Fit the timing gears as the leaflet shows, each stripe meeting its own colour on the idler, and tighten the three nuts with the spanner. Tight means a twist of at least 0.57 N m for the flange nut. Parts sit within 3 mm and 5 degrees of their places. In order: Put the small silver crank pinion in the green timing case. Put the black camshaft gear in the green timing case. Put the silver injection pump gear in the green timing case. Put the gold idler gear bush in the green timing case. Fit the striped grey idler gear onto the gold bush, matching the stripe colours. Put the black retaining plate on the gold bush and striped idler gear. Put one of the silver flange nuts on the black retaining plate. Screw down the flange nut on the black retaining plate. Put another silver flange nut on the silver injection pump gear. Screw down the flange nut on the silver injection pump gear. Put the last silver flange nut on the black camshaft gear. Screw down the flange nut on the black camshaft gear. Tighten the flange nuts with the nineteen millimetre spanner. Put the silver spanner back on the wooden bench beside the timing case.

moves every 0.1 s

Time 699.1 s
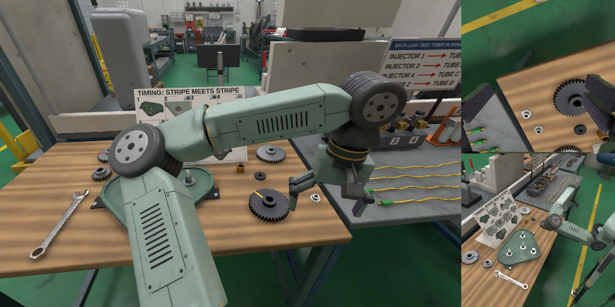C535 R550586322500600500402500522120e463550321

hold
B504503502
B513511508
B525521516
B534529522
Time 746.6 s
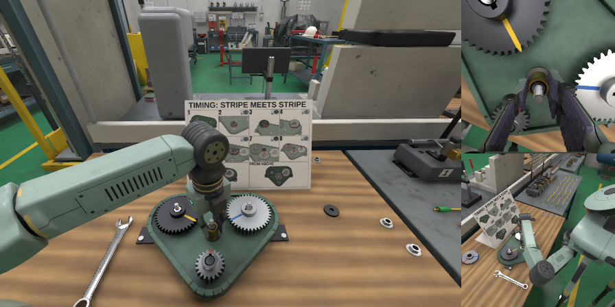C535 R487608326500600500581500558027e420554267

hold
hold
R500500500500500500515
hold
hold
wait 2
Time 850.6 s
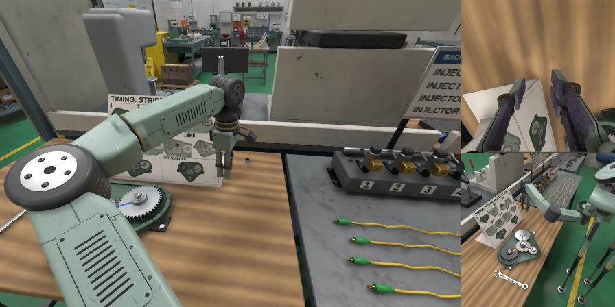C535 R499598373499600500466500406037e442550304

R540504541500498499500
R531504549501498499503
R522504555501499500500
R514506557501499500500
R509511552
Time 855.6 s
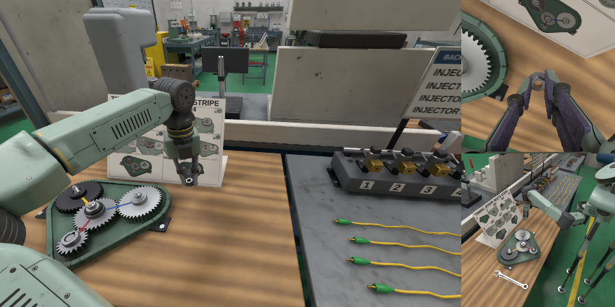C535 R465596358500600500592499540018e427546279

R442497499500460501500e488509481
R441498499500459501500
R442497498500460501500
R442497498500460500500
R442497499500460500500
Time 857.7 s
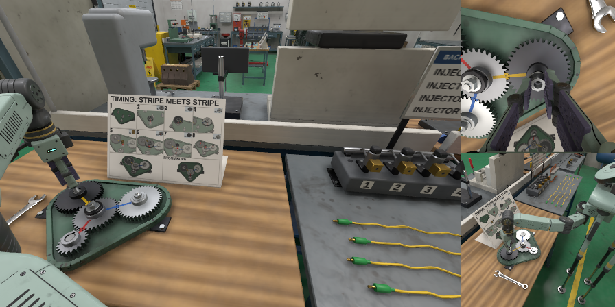C535 R382596356500600500425500567018e424553278

R500501500
R500503500
R500505500
R500506501
R500505500
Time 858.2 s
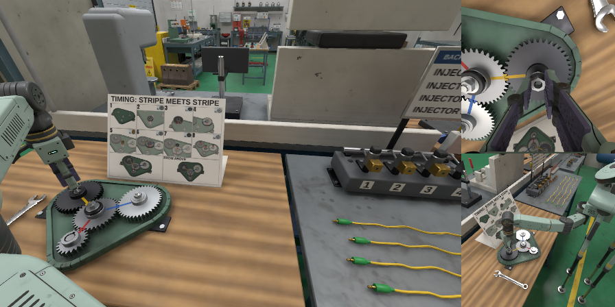C535 R382598356500600500426500567018e424553278

R500505500
R500505500
R500505500
R500504500
hold
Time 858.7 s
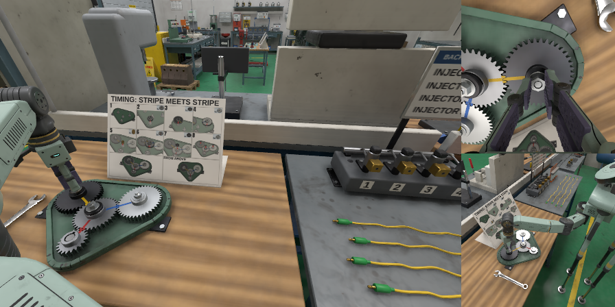C535 R382600356500600500426500567018e423554277

hold
R500501500501524500500
R500501500501549500500
R500501500500560500500
R500501500500561500500
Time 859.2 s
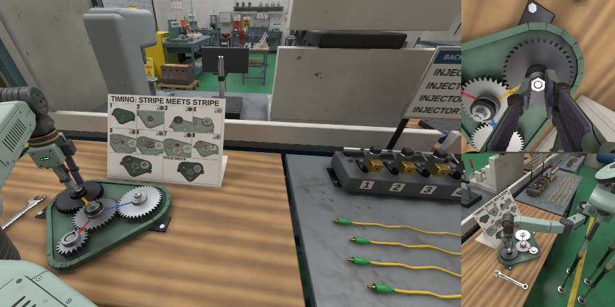C535 R382600356500600500472500596018e422556277

R500501500500561500500
R500501500500562500500
R500501500500561500500
R500501500500562500500
R500501500500561500500
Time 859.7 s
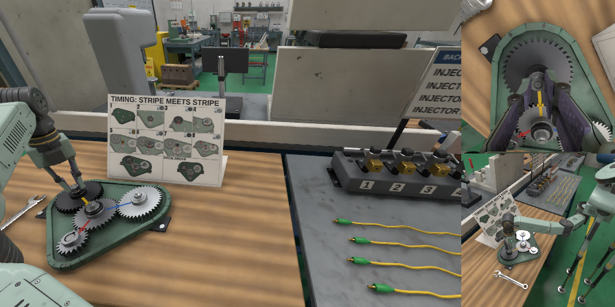C535 R382600356500600500573500568018e422557277

R500501501500562500500
R500501501500562500500
R500501501500561500500
R500501501500562500500
R500501501500562500500
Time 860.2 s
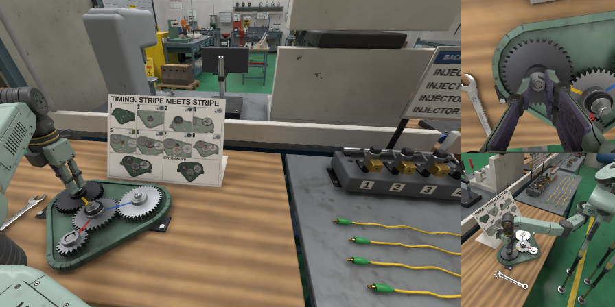C535 R382600356500600500594500465018e422559277

R500501501500562500500
R500501501500562500500
R500501501500561500500
R500501501500562500500
R500501501500561500500
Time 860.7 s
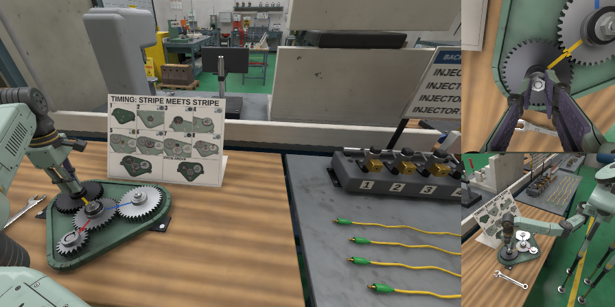C535 R382600356500600500510500400018e421560277

R501501501500559500500
R501501501500548500500
R500501501500535500500
R500501500500522500500
R500501500500513500515
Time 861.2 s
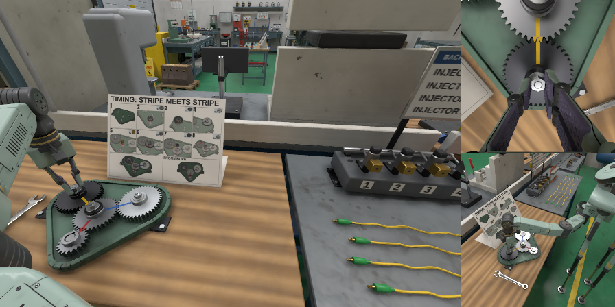C535 R382600356500600500438500421018e421561278

R500501500500507500508
hold
R500500500
R500500500500495500500
R500500500500475500500
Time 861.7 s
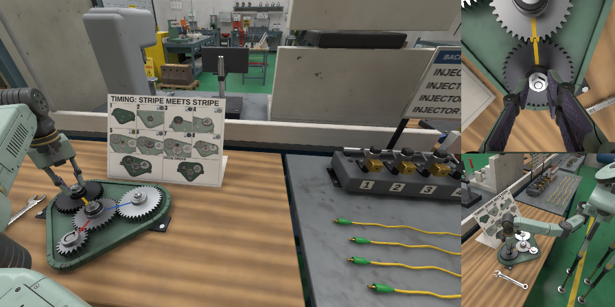C535 R382601356500600500435500424026e421561277

R500500500500452500500
R500499500500441500500
R500499500500437500500
R500500500500438500500
R500500500500438500500
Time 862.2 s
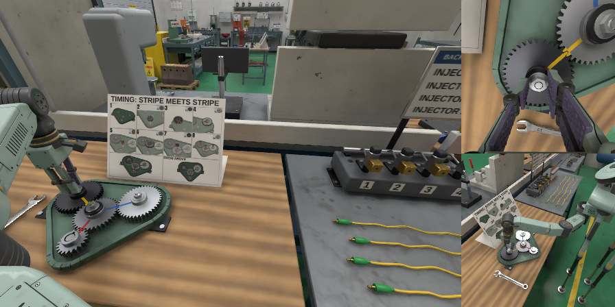C535 R382601356500600500528500404026e421560277

R500500500500437500500
R500500500500437500500
R500501500500438500500
R500500500501439500500
R500500500501438500500
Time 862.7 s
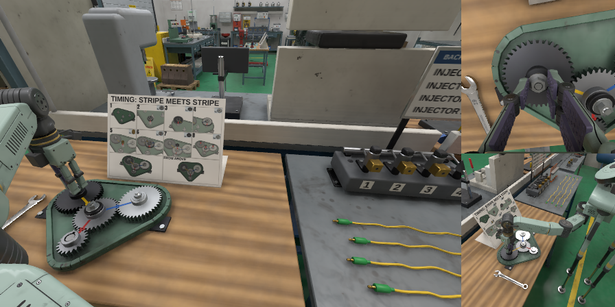C535 R382601356500600500596500473026e422559277

R500500499500438500500
R500500500500438500500
R500499500500438500500
R500500500500439500500
R500500500500438500500
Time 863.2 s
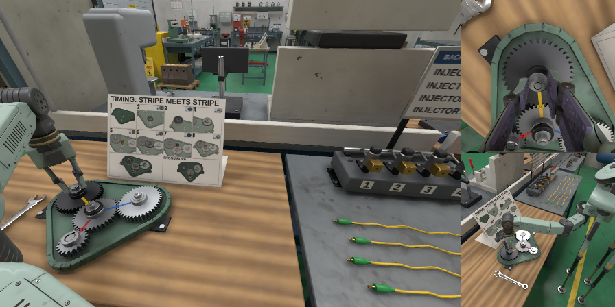C535 R382601356500600500557500582026e422557277

R500500500500438500500
R500500500500438500500
R500500500500438500500
R500500500500438500500
R500500500500438500500
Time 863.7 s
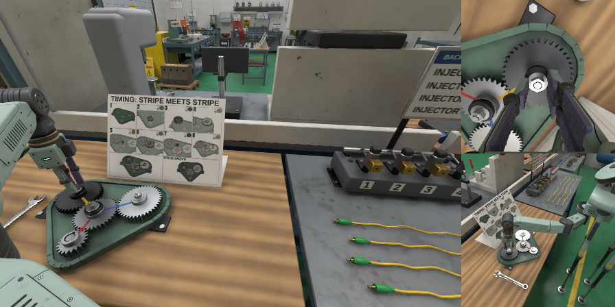C535 R382601356500600500451500587026e423555277

R500500500500440500500
R501500500501445500500e498500499
R500500500501456500500
R500500500500474500500
hold
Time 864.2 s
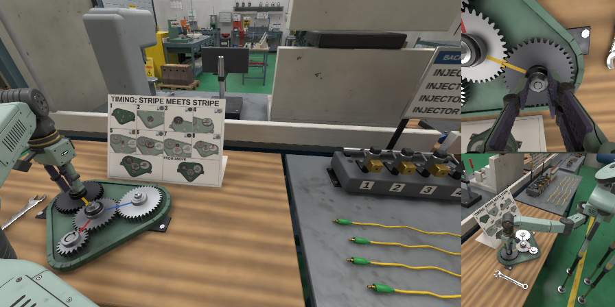C535 R382601356500600500402500521026e423554277

hold
hold
R500500500500500500489
hold
hold
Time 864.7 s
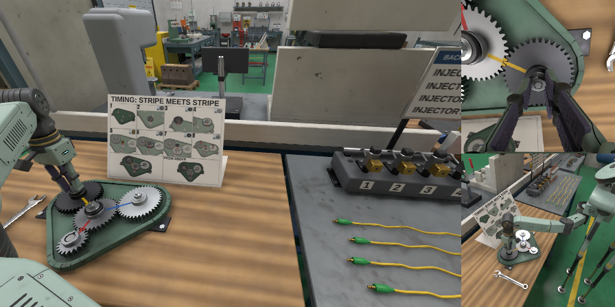C535 R382601356500600500402500520019e423554277

hold
R500500500500514500500
R500500499500537500500
R500500499500555500500
R499500499500560500500
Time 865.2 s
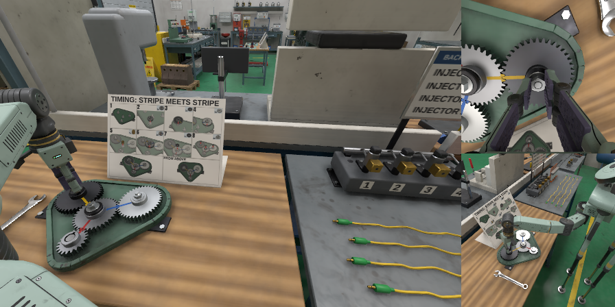C535 R382601356500600500428500570018e423555276

R499500499500561500500
R499500500500562500500
R499500500500562500500
R499500500500561500500
R499500500500561500500
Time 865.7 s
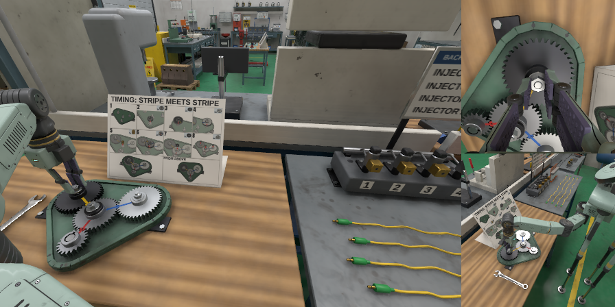C535 R382601356500600500532500595018e422557277

R499500500500561500500
R499500500500561500500
R499500500500561500500
R499500501501561500500
R499500501501563500500
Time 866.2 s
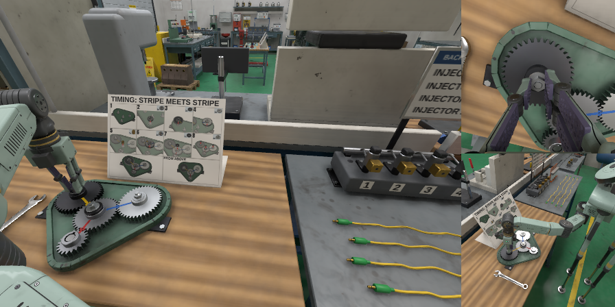C535 R382601356500600500599500513018e421559277

R500500501500561500500
R500500501500561500500
R500500501501563500500
R500500501501562500500
R500500501500563500500
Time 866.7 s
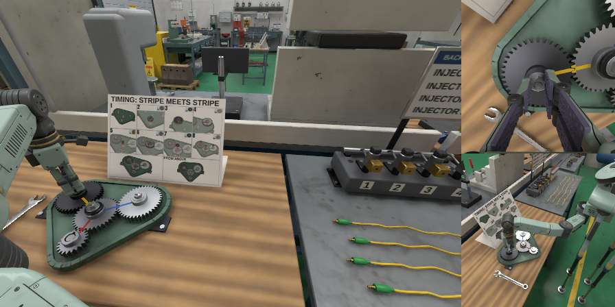C535 R382601356500600500554500416018e421560277

R500500501500562500500
R501500500500561500500
R501500500500563500500
R501500500500556500500
R501500500500543500500
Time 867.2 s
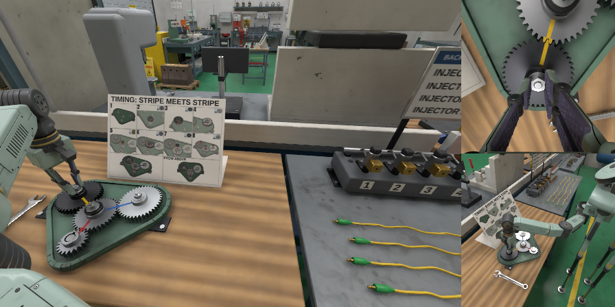C535 R382601356500600500455500411018e421561277

R501500500500529500500
R501500500500520500500
R500500500500511500514
R500500499500504500508
hold
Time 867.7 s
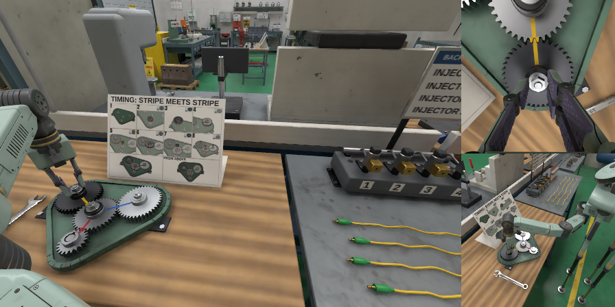C535 R382601356500600500433500425026e421561277

R500500500
R500500500500487500500
R500500500500463500500
R500500500500444500500
R500500500500439500500
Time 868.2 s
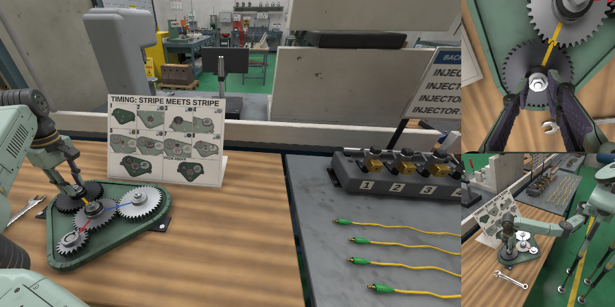C535 R382601356500600500484500401026e421561277

R500500500500438500500
R500500500500438500500
R500500500500438500500
R500500500501439500500
R500500500501439500500
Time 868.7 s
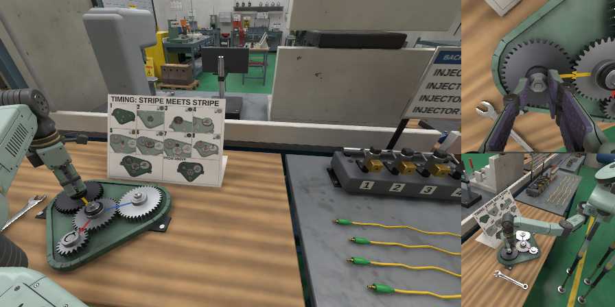C535 R382601356500600500582500443026e421560277

R500500500500439500500
R500500500500438500500
R500500500500438500500
R500500499500438500500
R500499500500438500500
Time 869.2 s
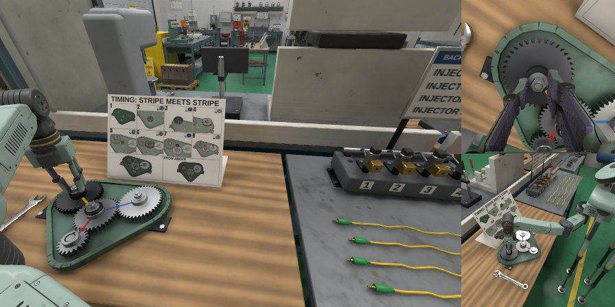C535 R382601356500600500587500549026e422558277

R500500500500439500500
R500500500500439500500
R500500500500438500500
R500500500500438500500
R500500500500438500500
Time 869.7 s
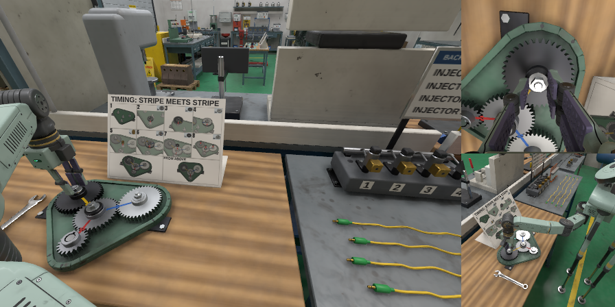C535 R382601356500600500494500600026e422556277

R500500500500438500500
R500500500500438500500
R500500500500438500500
R500500500500443500500
R500500500500449500500
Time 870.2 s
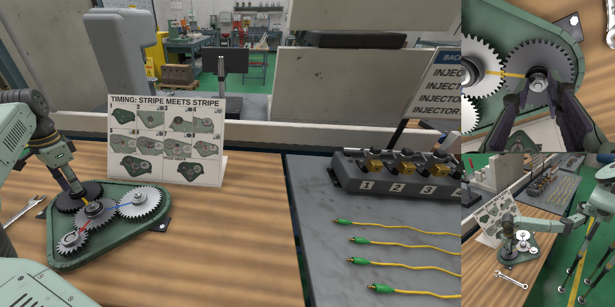C535 R382601356500600500409500541026e423554277

R500500500500465500500
R500499500500484500500
hold
R500500500
hold
R500501500500500500489
R500500500
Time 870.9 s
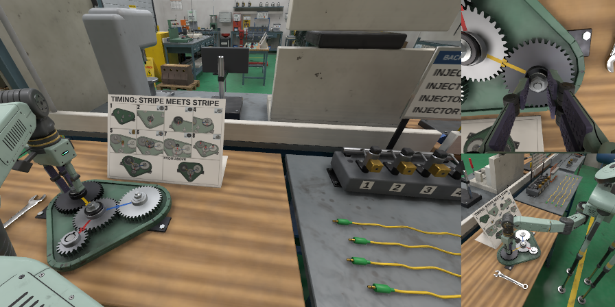C535 R382601356500600500402500520026e423554277

hold
hold
hold
hold
hold
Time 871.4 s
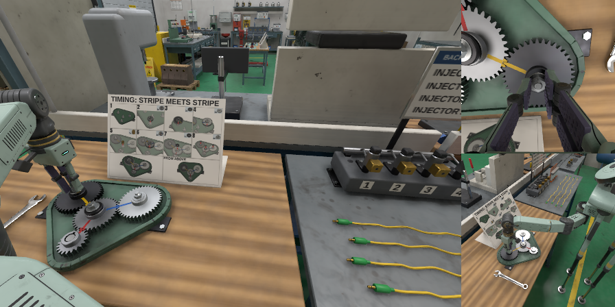C535 R382601356500600500402500520018e423554277

R500500500
R500500500500513500496
R500500500500537500500
R500500500500555500500
R500500500501561500500
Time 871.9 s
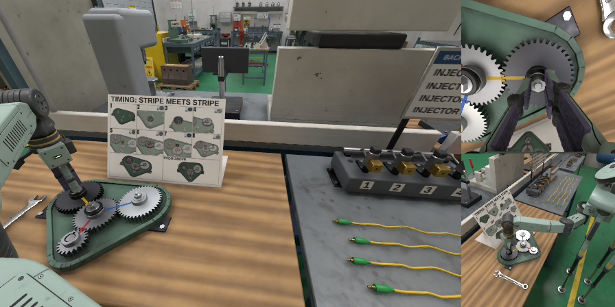C535 R382601356500600500428500569018e423554277

R500500500501562500500
R500500500500563500500
R500500500500561500500
R500500500500562500500
R500500500500562500500
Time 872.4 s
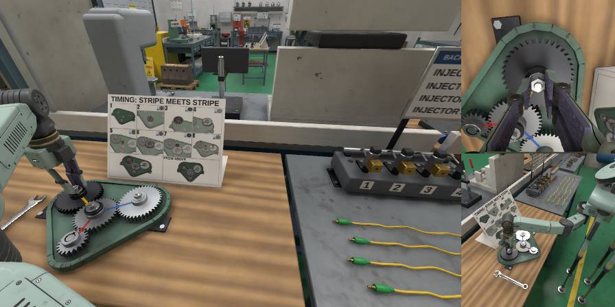C535 R382601356500600500530500595018e422557277

R500500500500562500500
R500500500500563500500
R500500500500562500500
R500500500500562500500
R500500500500562500500
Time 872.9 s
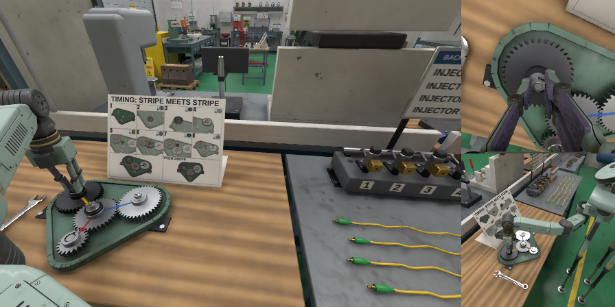C535 R382601356500600500599500514018e422558277

R500500500500563500500
R500500500500563500500
R500500500500563500500
R500500500500562500500
R500500500500562500500
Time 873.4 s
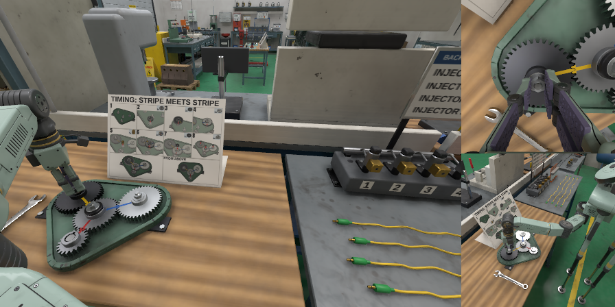C535 R382601356500600500555500416018e421560277

R500500500500561500500
R500500500500562500500
R500500500500563500500
R500500500500555500500
R500500500500544500500
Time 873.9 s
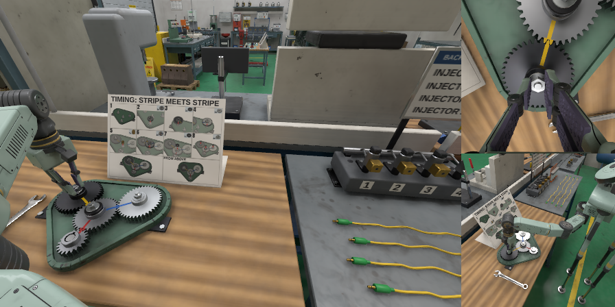C535 R382602356500600500454500411018e421561277

R500500500500531500500
R500500500500519500500
R500500500500510500515
R500500500500504500508
hold
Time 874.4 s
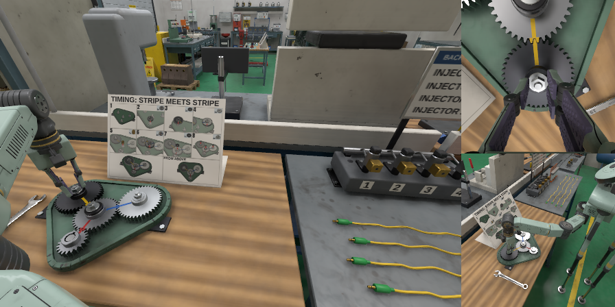C535 R382602356500600500433500425026e421561277

hold
R500500500500486500500
R500500500500463500500
R500500500500445500500
R500500500500439500500
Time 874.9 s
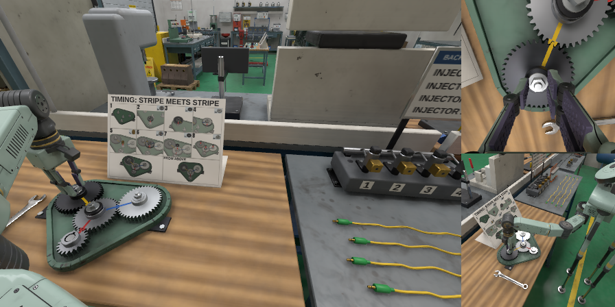C535 R382602356500600500484500401026e421561277

R500500500500438500500
R500500500500439500500
R500500500500437500500
R500500500500438500500
R500500500500438500500
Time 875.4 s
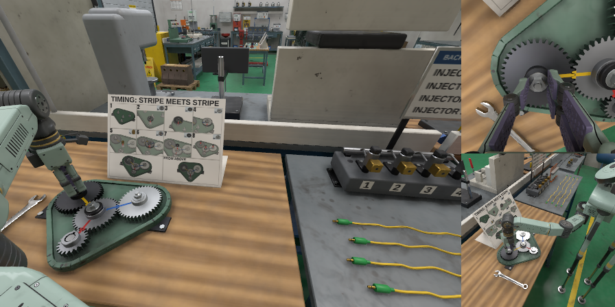C535 R382602356500600500582500443026e421559277

R500500500500437500500
R500500500501438500500e499500498
R500500500501437500500
R500500500500438500500
R500500500500438500500
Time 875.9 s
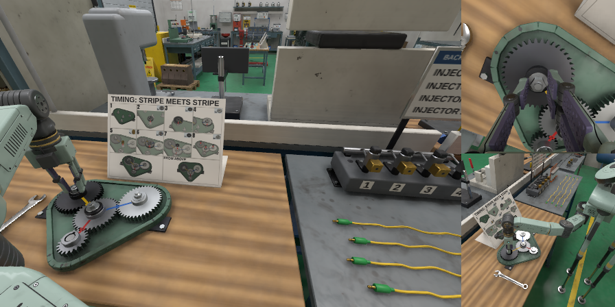C535 R382602356500600500587500549026e421559277

R500500500500438500500
R500500500500437500500
R500500500500439500500
R500500500500439500500
R500500500500438499500
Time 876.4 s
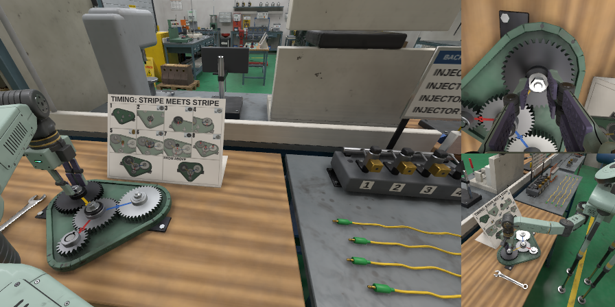C535 R382602356500600500494500600026e422557276

R500500500500439499500
R500499500500438500500
R500499500500438500500
R500500500500443500500
R500501500500450500500
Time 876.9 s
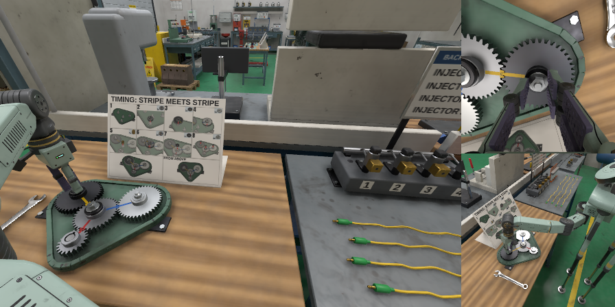C535 R382602356500600500410500543026e423555276

R500500500500465500500
R500499500500482500500
hold
R500500500
hold
R500500500500500500489
